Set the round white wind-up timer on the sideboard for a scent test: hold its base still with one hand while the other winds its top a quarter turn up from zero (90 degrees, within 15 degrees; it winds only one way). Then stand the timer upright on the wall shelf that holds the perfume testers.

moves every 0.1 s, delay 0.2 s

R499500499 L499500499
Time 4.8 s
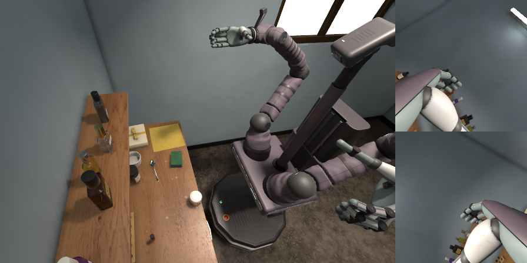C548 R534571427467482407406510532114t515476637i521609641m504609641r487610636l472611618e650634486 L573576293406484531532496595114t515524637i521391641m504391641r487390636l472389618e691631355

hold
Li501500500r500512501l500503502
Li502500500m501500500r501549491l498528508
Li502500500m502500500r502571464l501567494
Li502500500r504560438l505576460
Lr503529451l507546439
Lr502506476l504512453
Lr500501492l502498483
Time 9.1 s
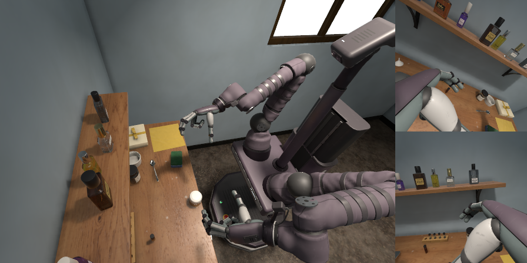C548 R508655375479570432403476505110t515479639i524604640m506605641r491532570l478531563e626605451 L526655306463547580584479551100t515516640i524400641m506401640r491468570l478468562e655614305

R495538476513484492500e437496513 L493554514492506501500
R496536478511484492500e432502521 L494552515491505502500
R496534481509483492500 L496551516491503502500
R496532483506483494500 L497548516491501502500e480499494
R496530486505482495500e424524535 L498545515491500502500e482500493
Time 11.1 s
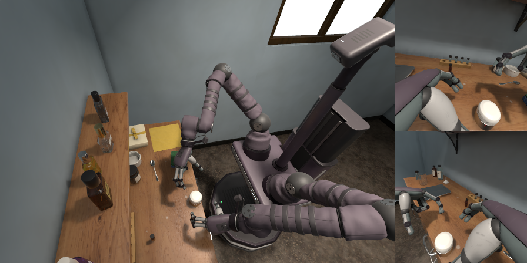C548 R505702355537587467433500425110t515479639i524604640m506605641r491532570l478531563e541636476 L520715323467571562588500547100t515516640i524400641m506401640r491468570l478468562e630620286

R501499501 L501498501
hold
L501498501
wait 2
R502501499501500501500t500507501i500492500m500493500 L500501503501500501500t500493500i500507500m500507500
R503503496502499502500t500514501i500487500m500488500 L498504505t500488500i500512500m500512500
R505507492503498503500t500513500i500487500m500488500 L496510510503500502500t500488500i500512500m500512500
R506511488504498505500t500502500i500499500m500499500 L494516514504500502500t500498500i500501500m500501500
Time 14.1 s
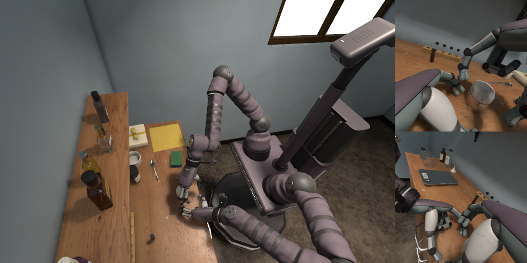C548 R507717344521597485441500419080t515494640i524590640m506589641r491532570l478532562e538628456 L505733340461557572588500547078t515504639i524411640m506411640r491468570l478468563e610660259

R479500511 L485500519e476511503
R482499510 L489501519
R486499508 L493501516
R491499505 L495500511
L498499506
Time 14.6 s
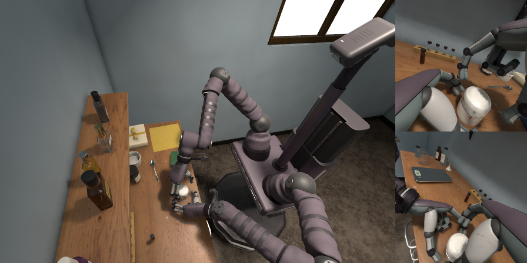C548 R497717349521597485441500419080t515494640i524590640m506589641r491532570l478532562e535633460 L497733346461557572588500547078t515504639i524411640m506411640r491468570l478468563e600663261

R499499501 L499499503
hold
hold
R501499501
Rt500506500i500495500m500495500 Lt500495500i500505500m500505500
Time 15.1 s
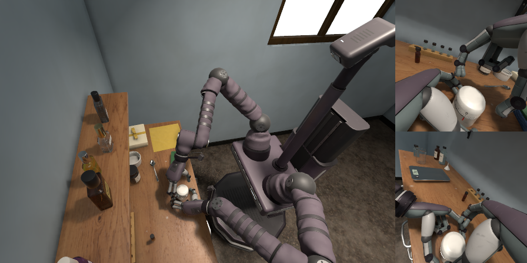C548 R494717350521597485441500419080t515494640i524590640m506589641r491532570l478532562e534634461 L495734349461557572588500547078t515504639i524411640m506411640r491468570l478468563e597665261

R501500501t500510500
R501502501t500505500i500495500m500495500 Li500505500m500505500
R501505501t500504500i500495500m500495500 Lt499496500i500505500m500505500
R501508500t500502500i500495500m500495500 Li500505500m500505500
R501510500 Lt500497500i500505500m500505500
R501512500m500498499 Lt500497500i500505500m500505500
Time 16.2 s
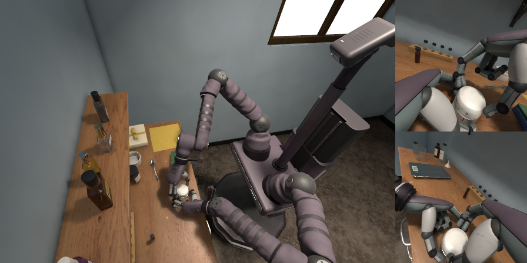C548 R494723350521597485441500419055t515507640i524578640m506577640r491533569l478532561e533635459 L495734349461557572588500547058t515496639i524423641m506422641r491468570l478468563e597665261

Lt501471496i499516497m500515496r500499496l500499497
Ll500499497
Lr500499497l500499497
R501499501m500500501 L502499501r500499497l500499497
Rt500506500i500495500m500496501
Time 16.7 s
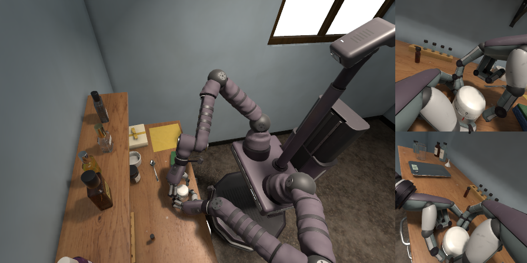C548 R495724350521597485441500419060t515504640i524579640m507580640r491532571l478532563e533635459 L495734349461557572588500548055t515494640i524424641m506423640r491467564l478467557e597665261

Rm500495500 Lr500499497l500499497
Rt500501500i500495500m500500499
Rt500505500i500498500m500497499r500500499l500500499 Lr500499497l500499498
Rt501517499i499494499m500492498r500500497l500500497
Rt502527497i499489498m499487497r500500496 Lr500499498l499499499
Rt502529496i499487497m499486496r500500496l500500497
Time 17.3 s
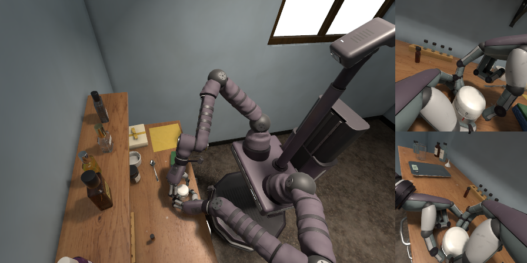C548 R495724350521597485441500419057t515505640i524576641m507578640r491532570l478532563e533635459 L495734349461557572588500547055t515494640i524424641m506423640r491465560l478466553e597665261

R501500501500504500500t501529495i499486497m500485496r500500496l500501497e502496498
R501500501500509500500m500485496r500501496l500501497e508488493
R501500501500516500500i498486497l500501497
R502500501500520500500t503528496r500501497l500501497e513481489
R502500502500523500500r500501497l500501497
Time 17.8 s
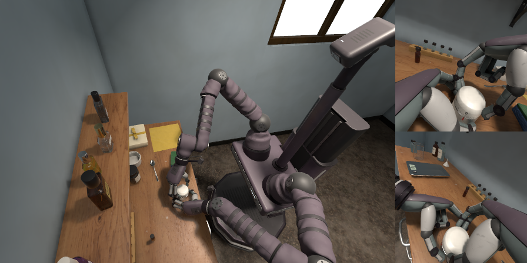C548 R495724350520597484438500422054t514507640i524575640m507577640r491532564l478533558e534634458 L495734349461558572588500547055t515493640i524423641m506423640r491464558l477465552e597665261

R502500502500525500500
R502500502500526501500r500501497l499501498
R502500501500526501500
R502500501500525501500
R502500501500525500500t505529496r499502499l500501499
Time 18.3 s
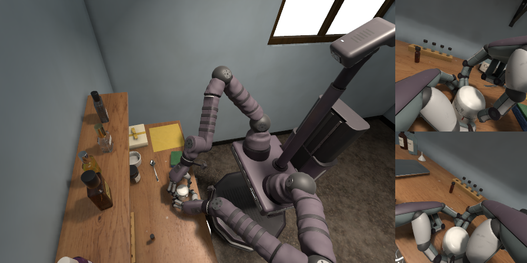C548 R495724350514597479416501446054t514507640i524575640m506577640r491534560l478534554e537629456 L495734349462557572588500547055t515493640i524423641m506423641r491464558l477465552e597664261

R502500501500525500500
R502500501500525500500
R502500501500525500500
R502500501500525500500
R502500500500525501500
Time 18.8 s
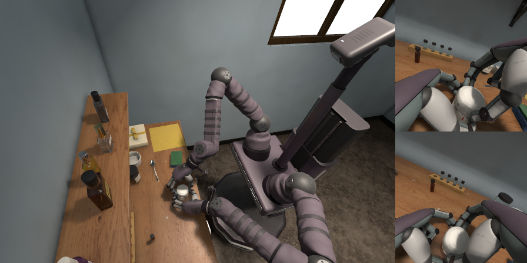C548 R495724350505597475402500480054t514507640i524575640m506577640r490536558l477536552e536629453 L495734349462557572588500547055t515493640i524423641m506423641r491464558l477465552e597664261

R502500500500525501500
R502500500501525500500
R502500500501525500500 Lt503472496
R502500500501525500500
R502500500500525500500
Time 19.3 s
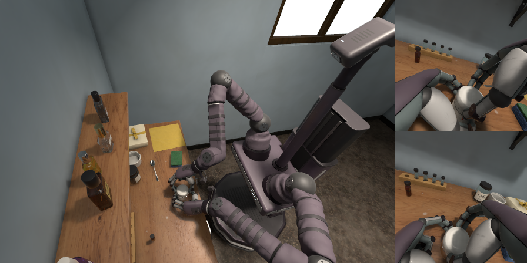C548 R495724350496596474401500517054t514507640i524575640m506577640r490536558l477536552e535629444 L495734349462558572588500547055t515493640i524423641m506423641r491464558l477465552e597664261

R502500500500525500500
R502500500500524500500
R502500500500521500500
R501500500501517500500e495507483
R501500500
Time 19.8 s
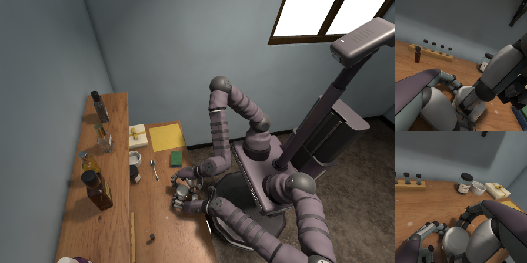C548 R495724350487597478414500552054t515507640i524575640m506577640r490536558l477536552e534630434 L495734349462558572588500547055t515493640i524423641m506423640r491464558l477465552e597664261

R501500501500505500500
R501500501
hold
hold
R501499500t502515499i499493499m500492499
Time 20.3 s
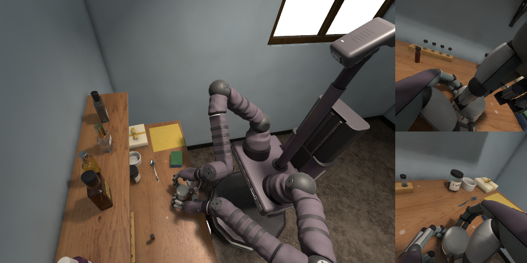C548 R495724350484597480423500564054t515507640i524575640m506577640r490536558l477536552e533631429 L495734349462557572588500547055t515493640i524423641m506423640r491464558l477465552e597664261

Rt500499500i500499500m500499500
R500498500t500498500i500502500m500502500
R501496501t500496500i500504500m500504500
R502491502t500497500i500504500 L500499501
R502485504
R499477510i500502500r500498505l500498504
R495471517499499501500r501496508l501497506
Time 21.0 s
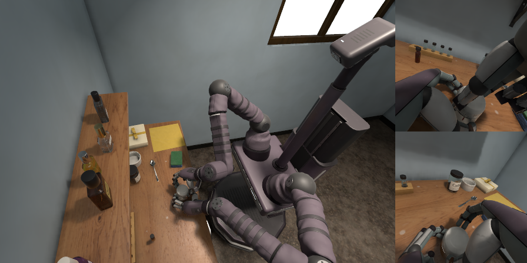C548 R495723350484597480423500564062t515503640i524579641m506581641r490536558l477536552e533631430 L495734349461557572588500547055t516493640i524423641m506423640r491464558l477465552e597665261

R485468526498497502500i499501500r501496508l501497507
R476469534497496502500r501499507l500499506
R465474540496495502500r500500505l500499504e519486544
R459479544495494503500e519490546 L501498501
R457484544493492504500 L501493501
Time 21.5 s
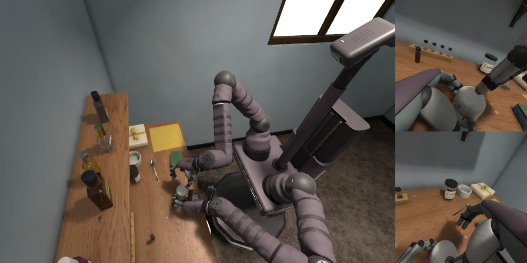C548 R491712357483596478422500562064t514502640i524581641m506582641r491532567l478532560e540624439 L495734349461557572588500547055t516493640i524423641m506423640r491464558l477465552e597665261

R460486542491490505500l500500501 L501485500
R466487537490488506500 L500472498500498500500
R470489533488486507500 L500460494500496500500
R476491527488486508500 L499449487500492500500
R480494524488486507500 L499443480500488500500
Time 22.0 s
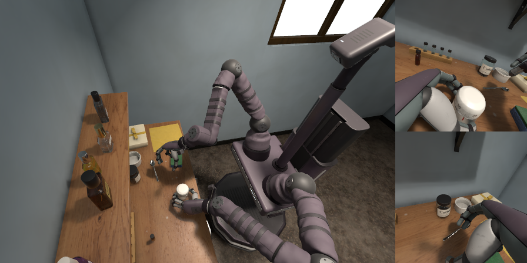C548 R473704374481592465414502552064t515502640i523581641m506582641r491532570l478532562e549620458 L495730348461557572588500548055t516493640i524423641m506423640r491464558l477465552e598660262

R485495518490489506500 L498440474500483500500
R490497514492491504500 L498440470500481500500
R495497508 L497440468500479500500e531447534
R498498504 L497441467500479500500e531450539
L497441466500478500500
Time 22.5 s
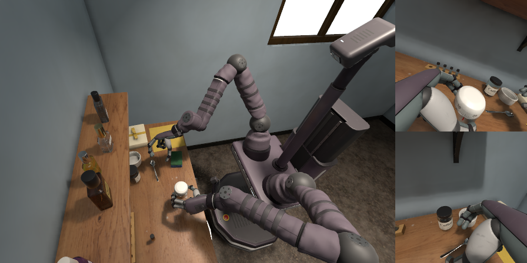C548 R464701383481583448406500534064t515502640i523581641m506582641r491532570l478532563e556619469 L494706339448558563577500564055t516493640i524423641m506423640r491464558l477465552e609636272

L496441466500478501500
L496441467500478501500e523464544
L496441468500479500500e518477532
L496442467500479500500e513487519
L496441467500478500500e507493512
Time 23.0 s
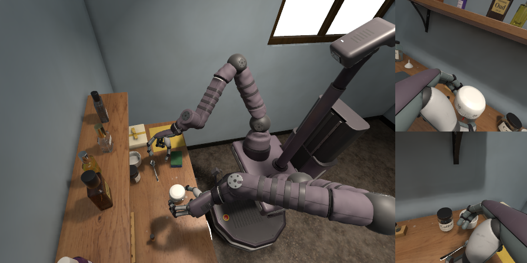C548 R463701383482582446405500532064t515502640i523581641m506582641r491532570l478532563e556619470 L491681323430557543552500585055t516493640i524423641m506423640r491464558l477465552e621616291

L496441468500478500500e502492513
L496441468500478500500e498489520
L495441468500478501500e495484530
L495442467500478501500
L495441467500478500500
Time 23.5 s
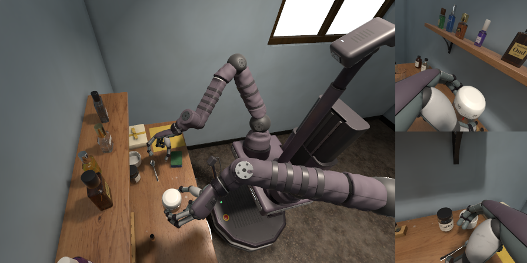C548 R463701383482582446405500532064t515502640i523581641m506582641r491532570l478532563e556619470 L488656307420558518522500598055t516493640i524423641m506423640r491464558l477465552e625611299

L496440467499478500500
L496443471499480501500
L495452475499483501500
L496465480500487501500
L497475486500491500500
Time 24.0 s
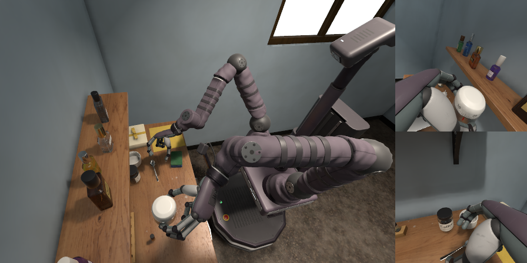C548 R463701383482582446405500533064t515502640i523581641m506582641r491532570l478532563e556619470 L486631291419558491489500599055t516493640i524423641m506423640r491464558l477465552e619602324

L500485492500494500500
hold
hold
hold
hold
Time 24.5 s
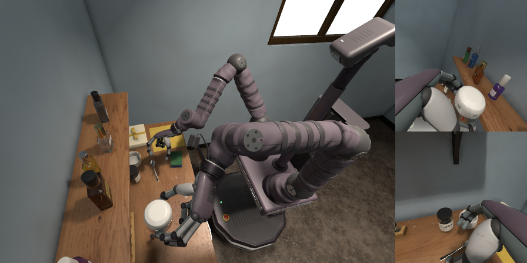C548 R463701383482582446405500533064t515502640i523581641m506582641r491532570l478532563e556619470 L484620285421558480475500597055t516493640i524423641m506423640r491464558l477465552e612601333

hold
hold
hold
L502499499
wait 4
L497499499
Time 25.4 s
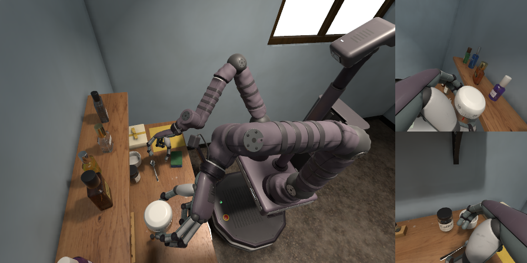C548 R463701383482582446405500532064t515502640i523581641m506582641r491532570l478532563e556619470 L484620285421558480475500597055t516493640i524423641m506423640r491464558l477465552e612601332

L490500498
L479501495
L469503492
L458504489
L452506487
L451507487
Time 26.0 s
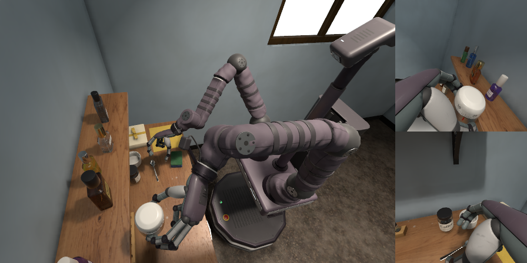C548 R463701383482582446405500533064t515502640i523581641m506582641r491532570l478532563e556619470 L478621283421558480475500597055t516493640i524423641m506423640r491464558l477465552e605602336

L457509488e454520491
L467509490m500514497e466517487
L478510493e477513486
L488509496
L495509499
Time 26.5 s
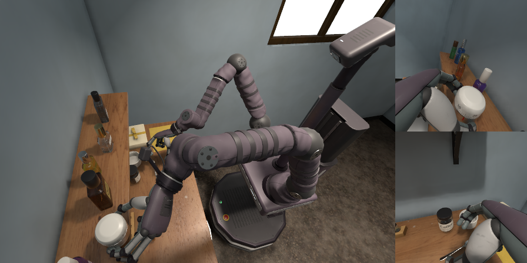C548 R463701383482582446405500533064t515502640i523581641m506582641r491532570l478532563e556619470 L458625278421558480475500597055t516493640i524423641m506423641r491464558l477465552e584609335

L499506499
L500504500
L501502500
hold
hold
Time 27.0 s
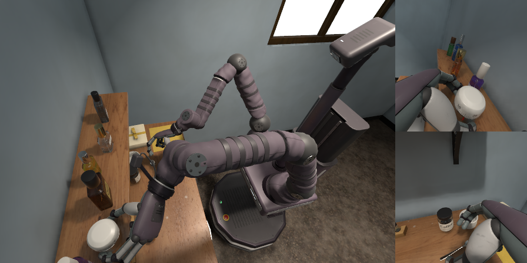C548 R463701383482582446405500533064t515502640i523581641m506582641r491532570l478532563e556619470 L455629276421558480475500597055t516493640i524423641m507423641r491464558l477465552e581611333

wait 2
L501501500t500486499i499508499m500507499
Lt499500500i500500501m500501500
Lt500502500i500498500m500498500
Lt500504500i500496500m500496500
Lt500508500i500491499m500491500r500501503l500501502
Lt499507499i499492499m499492499r500502506l501502505
Lt499503499i499496499m499492499r500502506l501502505
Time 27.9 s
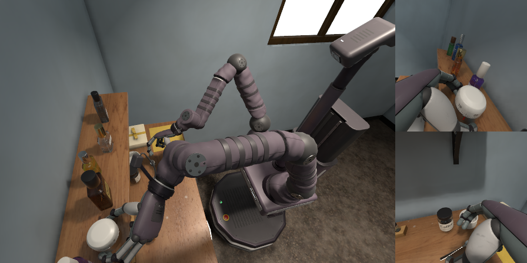C548 R463701383482582446405500532064t515502640i523581641m506582641r491532570l478532563e556619470 L455629277421558480475500597060t517496640i525421641m507421641r491464558l477465552e581611333

Lt499500500i499500500r500501507l501501506
L504498500m499498500r500502506l500501505
L508496501r500501505l500501504
L517493503t500499500m499500500r500501503l500501503
L527490506m500502500
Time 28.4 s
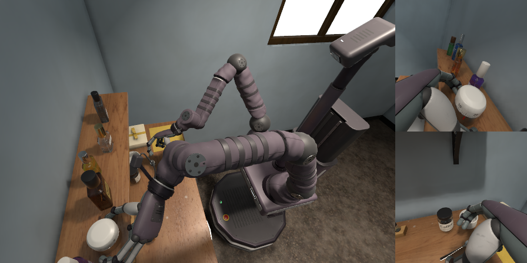C548 R463701383482582446405500532064t515502640i523581641m506582641r491532570l478532563e556619470 L455629277421558480475500597074t515502640i524414641m506412640r491467567l478467560e581611333

L537487508m500503500
L545486510
L550486512500500500500
L553489513e553487486
L551492512
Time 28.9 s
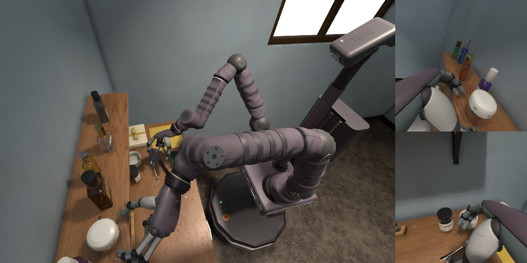C548 R463701383482582446405500532064t515502640i523581641m506582641r491532570l478532563e556619470 L466625279421558480475500597072t515501640i524414641m506414640r491468570l478468563e594606332

L547495511
L538497508
L529498506
L518498504
hold
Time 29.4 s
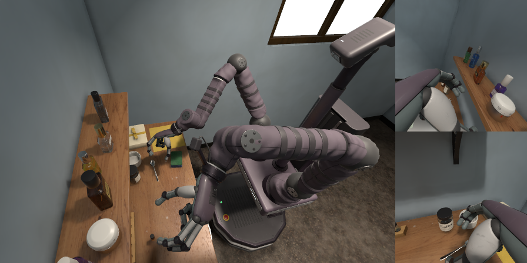C548 R463701383482582446405500532064t515502640i523581641m506582641r491532570l478532563e556619470 L487622285420557480476500597072t515501640i524414641m506414640r491468570l478468563e615602323

L504499501
hold
hold
hold
hold
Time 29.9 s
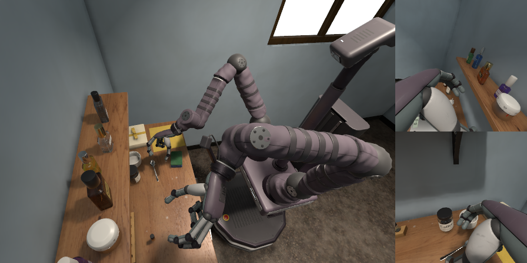C548 R463701383482582446405500533064t515502640i523581641m506582641r491532570l478532563e556619470 L491622286421558480475500597072t515501640i524414641m506414640r491468570l478468563e619603319

hold
hold
hold
hold
hold
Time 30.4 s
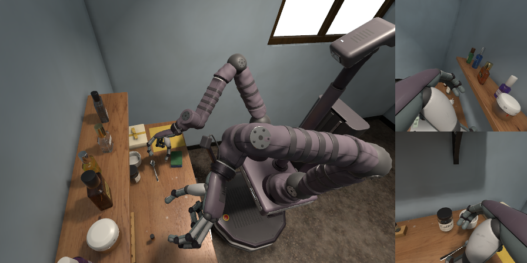C548 R463701383482582446405500533064t515502640i523581641m506582641r491532570l478532563e556619470 L491622286421558480475500597072t515501640i524414641m506414640r491468570l478468563e619603319

hold
hold
hold
hold
hold
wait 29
done
